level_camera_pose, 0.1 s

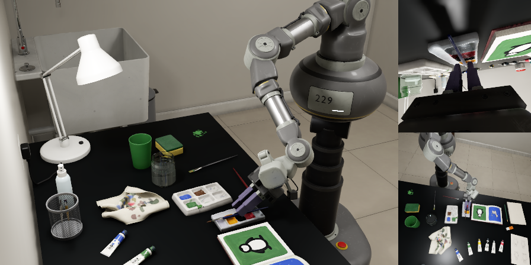R 112 793 1016, -73 62 -28, 35 0 -93, 16. Camera 831, 0 48 88, 100 0 0
R528698504427562472535500407016

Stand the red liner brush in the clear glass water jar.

R530690510431562462548500412024
